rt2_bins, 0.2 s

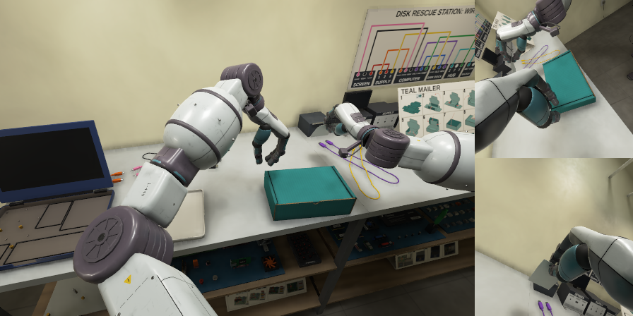R 909 -145 191, 76 -3 -65, 64 -3 76, 0, tips 21 50 152, 29 66 155, 5 67 154. L 802 127 161, -2 21 -98, -6 98 21, 15, tips 21 -41 153, 30 -76 155, 6 -76 155. Base. Camera 249 325 586, 80 -16 -58, -21 -98 -2

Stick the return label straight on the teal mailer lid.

0 99 150 128 127 129 126 255 128 128 128 128 128 128 128 128 128 128 128 128 128 128 128 223 128 128 128 128 128 128 128 128 128 128 128 128
